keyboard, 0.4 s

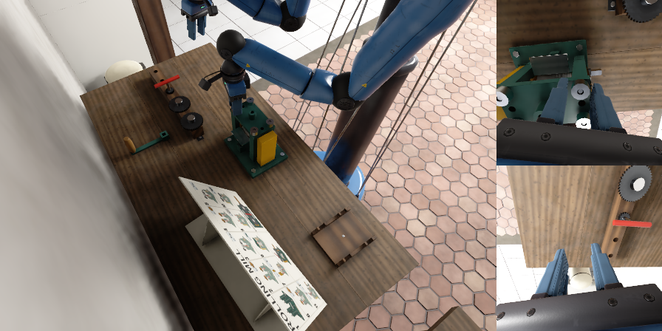R -191 640 950, -17 99 1, -64 -10 -76, 34. L -51 704 660, 0 100 0, -29 0 96, 33. Base. Camera 880, -1 85 53, 100 1 0

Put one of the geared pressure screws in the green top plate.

R> a6 f25 s53 i5 q35 l2 z16 L> d13 r33 s50 i1 q21 j3 x1
